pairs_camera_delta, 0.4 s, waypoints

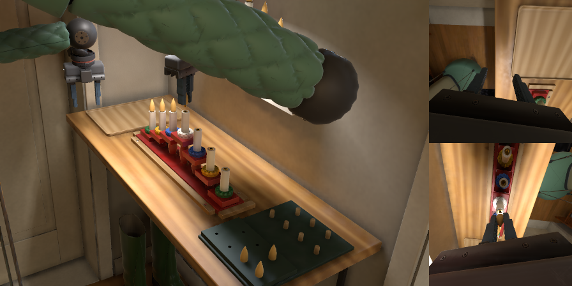R -77 -115 1227, -5 89 46, -58 35 -73, 14. L -389 -126 1437, -5 88 47, 92 -13 36, 56. Base. Camera 684, 5 -88 -47

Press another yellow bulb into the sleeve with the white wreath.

R: position x=+1 y=+5 z=+1 rotation rx=+0.2 ry=+0.0 rz=+0.0 grip=-14 | L: position x=+1 y=+0 z=-1 rotation rx=+0.1 ry=+0.0 rz=+0.0 | base forward=+0 left=+0 turn_left=+0.0
